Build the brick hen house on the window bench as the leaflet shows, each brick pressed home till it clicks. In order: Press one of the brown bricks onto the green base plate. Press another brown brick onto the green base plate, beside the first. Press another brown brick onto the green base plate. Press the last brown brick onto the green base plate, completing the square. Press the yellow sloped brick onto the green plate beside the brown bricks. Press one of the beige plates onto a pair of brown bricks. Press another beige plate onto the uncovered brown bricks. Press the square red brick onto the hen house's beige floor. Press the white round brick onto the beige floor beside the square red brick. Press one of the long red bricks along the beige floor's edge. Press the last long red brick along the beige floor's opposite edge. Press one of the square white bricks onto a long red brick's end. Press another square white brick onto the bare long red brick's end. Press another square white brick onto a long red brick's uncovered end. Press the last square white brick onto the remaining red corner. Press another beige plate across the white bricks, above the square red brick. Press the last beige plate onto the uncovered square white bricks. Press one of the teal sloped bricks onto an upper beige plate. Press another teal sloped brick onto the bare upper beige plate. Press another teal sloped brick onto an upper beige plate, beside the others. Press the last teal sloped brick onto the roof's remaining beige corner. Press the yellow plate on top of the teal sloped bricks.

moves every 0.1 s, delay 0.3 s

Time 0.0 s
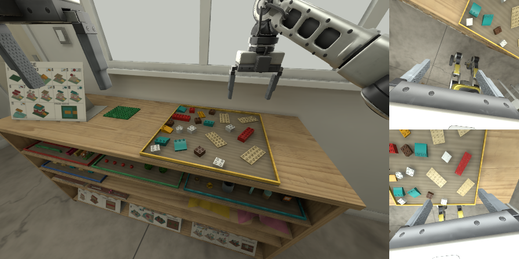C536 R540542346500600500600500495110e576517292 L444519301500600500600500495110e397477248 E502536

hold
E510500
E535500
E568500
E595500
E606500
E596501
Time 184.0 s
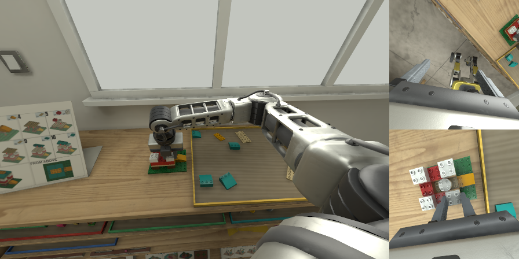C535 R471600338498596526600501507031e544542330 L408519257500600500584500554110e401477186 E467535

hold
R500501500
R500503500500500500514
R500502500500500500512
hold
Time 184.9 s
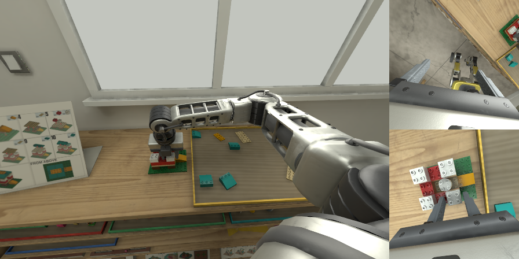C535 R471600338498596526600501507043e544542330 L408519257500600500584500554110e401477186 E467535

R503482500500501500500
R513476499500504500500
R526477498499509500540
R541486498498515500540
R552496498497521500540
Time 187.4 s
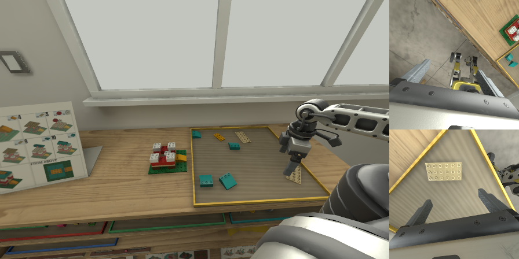C535 R587600330501600500454500411110e614532265 L408519257500600500584500554110e401477186 E467535

R508506500500504500500
hold
hold
R500500500
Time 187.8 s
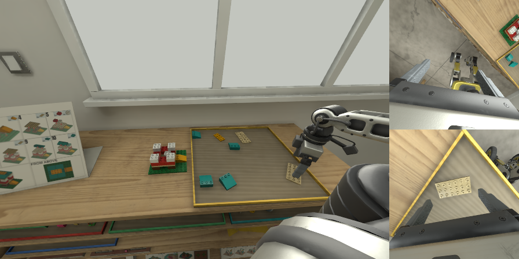C535 R596604330500600500443500418110e615531262 L408519257500600500584500554110e401477186 E467535

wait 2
R499508499
R499515499
R500519499
R500518499
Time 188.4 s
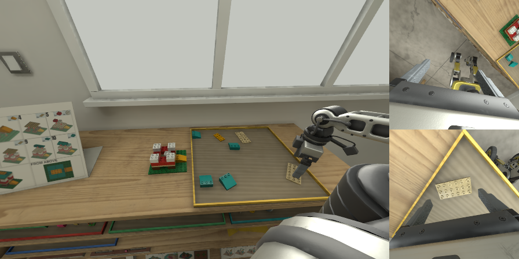C535 R596605329500600500443500418110e615531262 L408519257500600500584500554110e401477186 E467535

R499514500e500505503
R500510500
R500505500
hold
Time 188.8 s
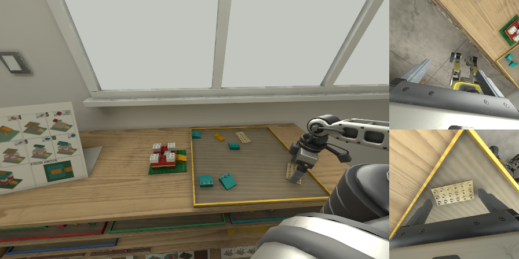C535 R595613329500600500443500418110e614532264 L408519257500600500584500554110e401477186 E467535

hold
R500500500500500500460
R500500500500500500460
R500500500500500500460
R500500500500500500490
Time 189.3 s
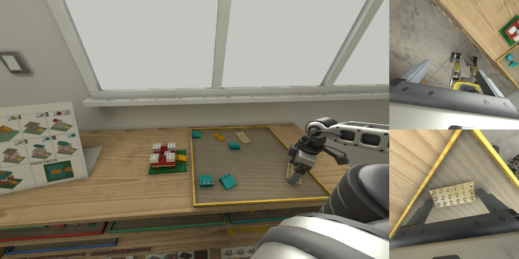C535 R595614329500600500443500418110e614533265 L408519257500600500584500554110e401477186 E467535

R500500500500500500490
R500500500500500500490
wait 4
R500491500
R498482500
R490477501
R479476502500498500500
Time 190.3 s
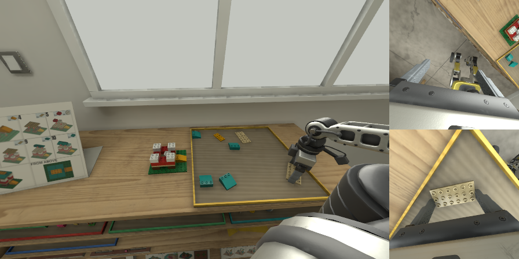C535 R595613329500600500443500418095e614532264 L408519257500600500584500554110e401477186 E467535

R465482504500496500500
R454489505500495500500e497504521
R448494506500494500500e495508529
R448495506500494500500
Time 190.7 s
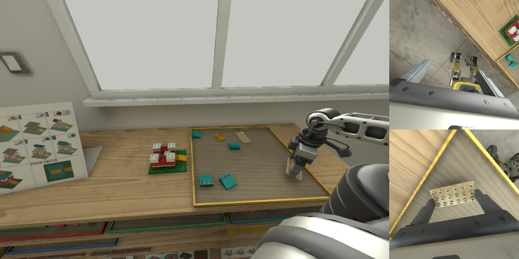C535 R589604330500600501445501417095e614531266 L408519257500600500584500554110e401477186 E467535

R448495506500493501500
R448495506500492501500
R448495505499492500500
R448495505500492500500
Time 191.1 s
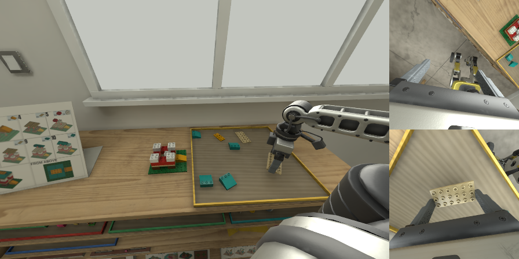C535 R567601333501600501452501412095e611533280 L408519257500600500584500554110e401477186 E467535

R447495506500492500500
R447494506500492501500
R448494506500492501500
R448495506500491500500
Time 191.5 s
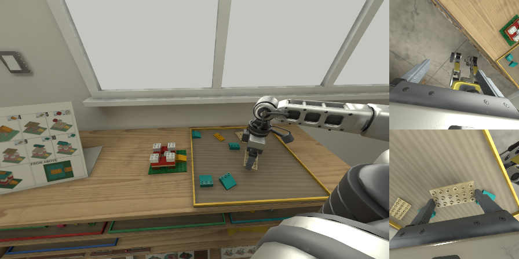C535 R544598335501600500464501407095e602536298 L408519257500600500584500554110e401477186 E467535

R448495505500491500500
R448494505500491501500
R448494506500492501500
R448495506501492500500e453499525
